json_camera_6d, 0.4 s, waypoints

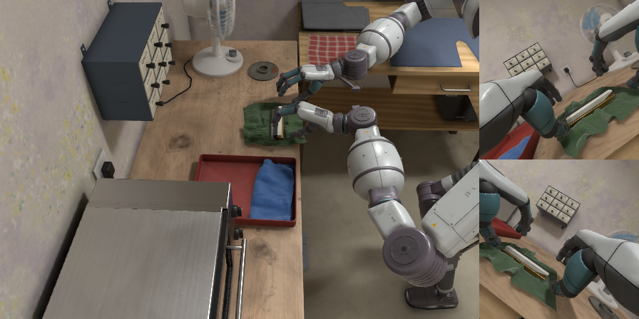R 177 -229 1520, -65 58 49, -74 -36 -57, 53, tips 21 21 153, 30 95 155, 6 95 154. L 154 -106 1407, -62 38 69, 73 59 34, 54, tips 21 -21 153, 30 -95 155, 6 -95 155. Base. Camera 1855, -4 -67 -74
{"right": {"position": [0.177, -0.229, 1.520], "rotation": [0.151, 0.733, -0.664, -0.743, -0.359, -0.565], "gripper": 0.053, "thumb": [0.021, 0.021, 0.153], "index": [0.030, 0.095, 0.155], "middle": [0.006, 0.095, 0.154]}, "left": {"position": [0.154, -0.106, 1.407], "rotation": [0.275, -0.716, 0.642, 0.733, 0.588, 0.342], "gripper": 0.054, "thumb": [0.021, -0.021, 0.153], "index": [0.030, -0.095, 0.155], "middle": [0.006, -0.095, 0.155]}, "base": [0.000, 0.000, 0.000]}

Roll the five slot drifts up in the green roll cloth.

{"right": {"position": [0.176, -0.216, 1.513], "rotation": [0.124, 0.733, -0.669, -0.688, -0.422, -0.591], "gripper": 0.053, "thumb": [0.021, 0.022, 0.153], "index": [0.030, 0.095, 0.155], "middle": [0.006, 0.095, 0.154]}, "left": {"position": [0.159, -0.099, 1.406], "rotation": [0.285, -0.712, 0.642, 0.666, 0.629, 0.401], "gripper": 0.054, "thumb": [0.021, -0.021, 0.153], "index": [0.030, -0.095, 0.155], "middle": [0.006, -0.095, 0.155]}, "base": [0.000, 0.000, 0.000]}
